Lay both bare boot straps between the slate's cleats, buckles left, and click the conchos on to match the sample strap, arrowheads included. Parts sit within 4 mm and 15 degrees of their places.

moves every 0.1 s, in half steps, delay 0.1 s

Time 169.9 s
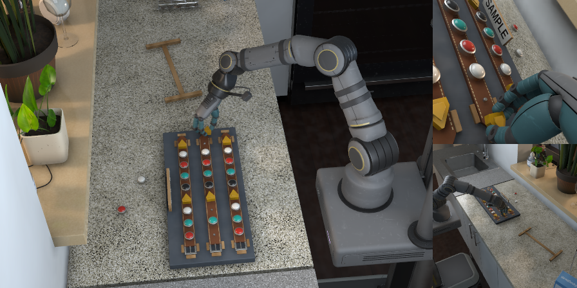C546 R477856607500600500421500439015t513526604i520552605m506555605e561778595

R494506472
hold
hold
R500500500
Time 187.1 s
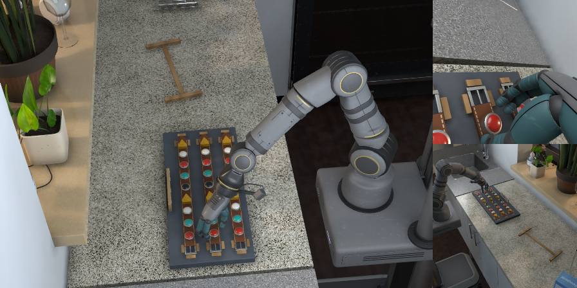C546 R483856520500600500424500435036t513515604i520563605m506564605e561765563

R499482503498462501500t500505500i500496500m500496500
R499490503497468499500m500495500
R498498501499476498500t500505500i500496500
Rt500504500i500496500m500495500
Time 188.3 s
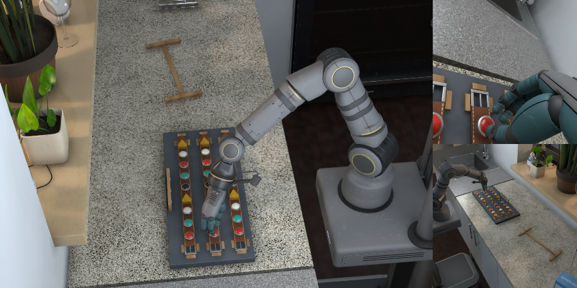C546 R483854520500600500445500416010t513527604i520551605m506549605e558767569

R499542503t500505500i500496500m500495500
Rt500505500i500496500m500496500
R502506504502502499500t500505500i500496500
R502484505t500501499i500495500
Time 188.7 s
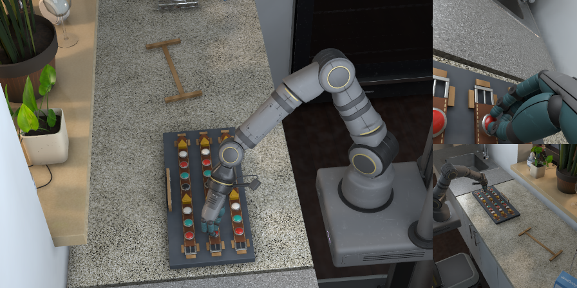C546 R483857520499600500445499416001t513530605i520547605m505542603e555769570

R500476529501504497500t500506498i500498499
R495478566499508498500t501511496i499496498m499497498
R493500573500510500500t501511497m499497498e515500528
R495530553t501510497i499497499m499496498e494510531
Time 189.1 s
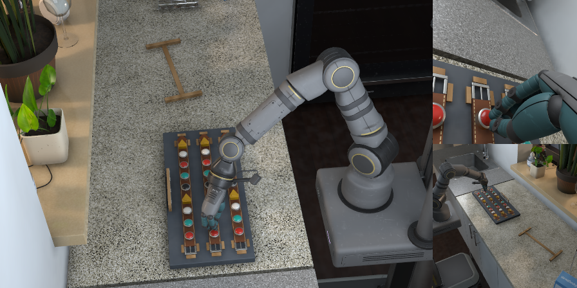C546 R483855522500600500444500417000t513534604i520543605m506543605e559767570

R498540521t501509497i499496499m500496498
Rt501510496i499495498
R499508503t501510496m500495498
R499486503
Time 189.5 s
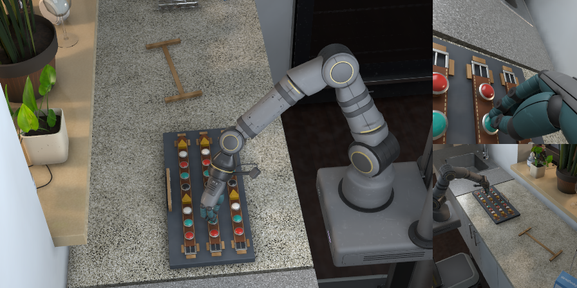C546 R482857530499600500441500420000t513538603i520544605m505542604e558768574

R496478526499504498500
R493478562500508500500i498494498m499495497
R493502573500510500500
R495530553
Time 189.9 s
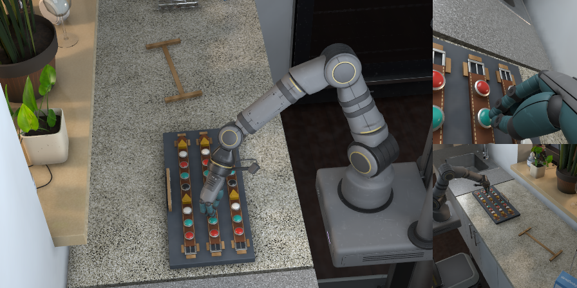C546 R482854534500600500439500421000t514538603i521543605m505541605e561767574

R498540521t501510496
hold
R499508503
R499486503
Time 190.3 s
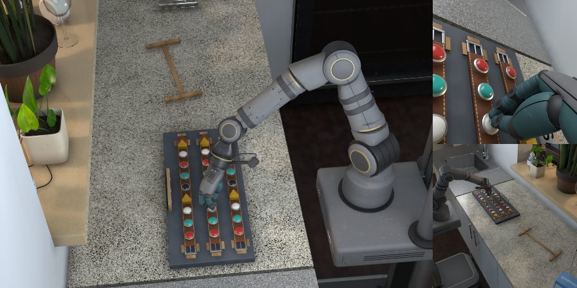C546 R481857540499600500437499423000t513539603i520543605m505541604e560768577

R496478526501504497500
R493478562500508500500
R493492573500510500500
R495510553
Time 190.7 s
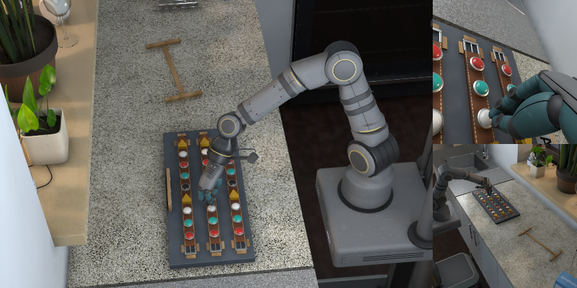C546 R481854544500600500435500424000t513539603i520543605m505541604e562768576

R498524521
R499536503
R500532500
Rt500506498i499497499m500498499
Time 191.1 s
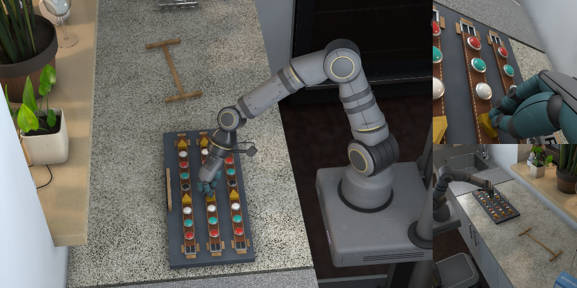C546 R480857551500600500433500426000t513539603i520543605m505541604e562769579

R499506503t501510496i498495498m500496498
R499484503
R497474528502504499500
R494474564500510500500
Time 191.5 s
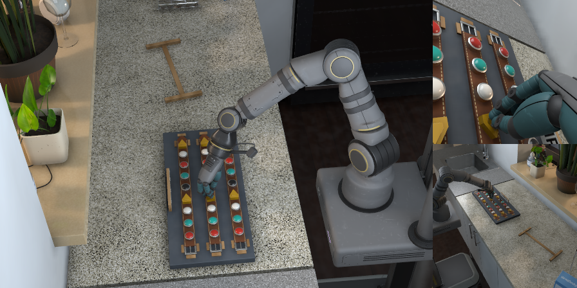C546 R480857551500600500433500426000t513539603i520543605m505541604e562769579

R493500573500510500500
R495532553
R496542521
hold
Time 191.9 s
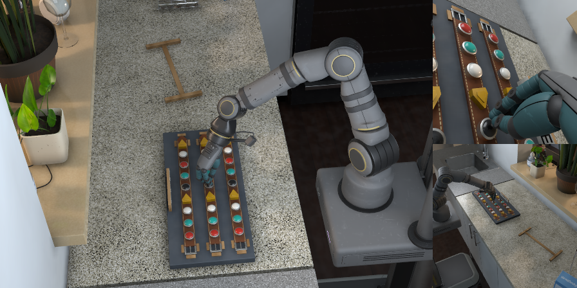C546 R480856561500600500430500429000t513539603i520543605m505541604e563769581

R500508500
R499486503
R496478526502504499500
R493478562500508500500
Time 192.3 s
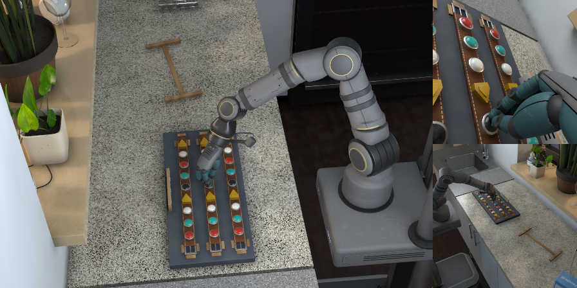C546 R479856561500600500430500429000t513539603i520544605m505541604e563769582

R495502572500510500500
R495532553
R498540521
R499528503
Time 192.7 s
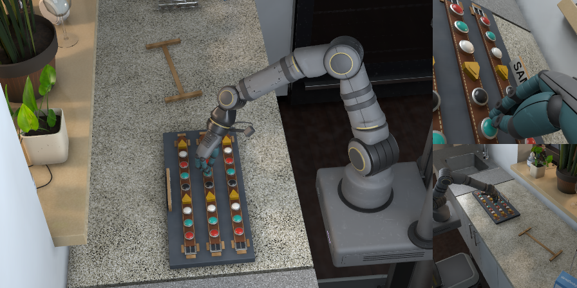C546 R479856571500600500426500432000t513539603i520544605m505541604e563770584

R498508501
R498486501
R496478526501504497500
R491476563500510500500
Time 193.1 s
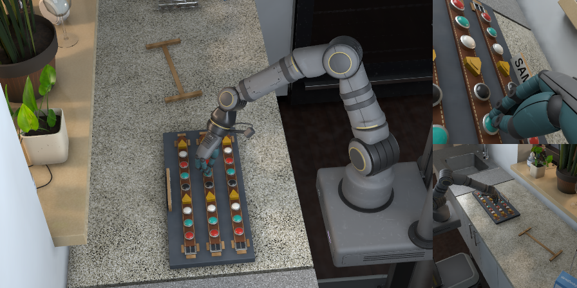C546 R479856571500600500426500432000t513539603i520543605m505541604e563770584

R493502573500510500500
R495532553
R498542521
hold
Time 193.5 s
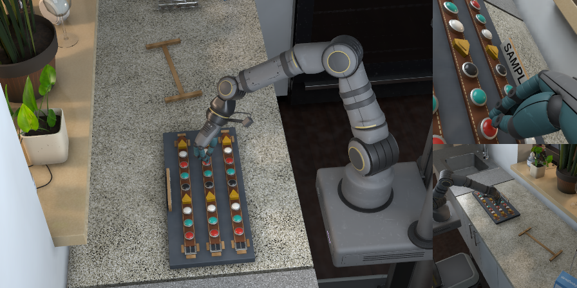C546 R478856581500600500423500436000t513539603i520544605m505541604e563772587

R498508501
R499486503
R496476526502504499500
R493476562502510499500
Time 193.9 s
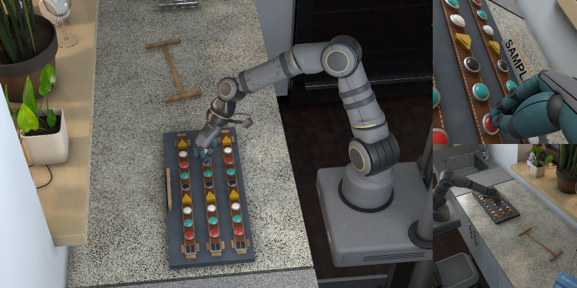C546 R478856581500600500423500436000t513539603i520544605m505541604e563772588

R493502571500510500500
R495532553500508500500
R496542521
hold
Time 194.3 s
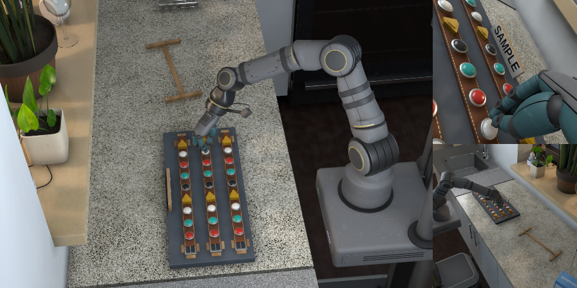C546 R477856591500600500420500440000t513539603i520544605m505541604e563774590

R499508503
R499486503
R498476501
hold
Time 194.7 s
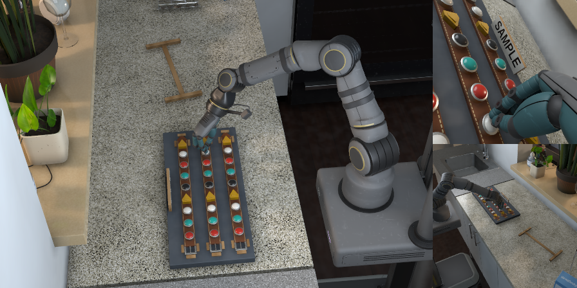C546 R477856592500600500420500440000t513540603i520544605m505541604e563774590

hold
R500496500
hold
hold
R498500525500504500500
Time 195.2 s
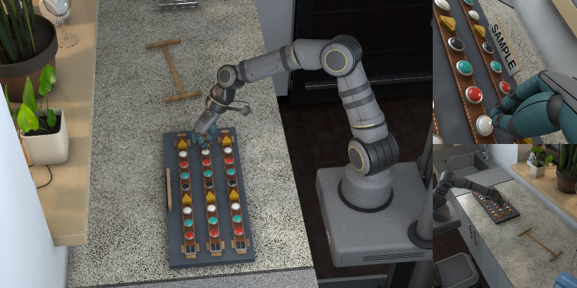C546 R477853592500600500420500440000t513540603i520544605m505541604e563773589

R493500562500508500500t500505498i499495498m500498499
R492506574500510500500t500499500i500498499m501500500
R494514551m500500501
R497526519i500499499
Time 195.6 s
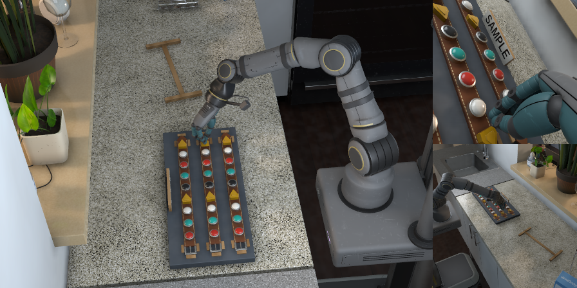C546 R476854599500600500418500443000t513538603i520544605m505542605e563775592

R499534503i500499500m499500500
R500532500
hold
R501506502499500498500t500506498i499497499m500498499
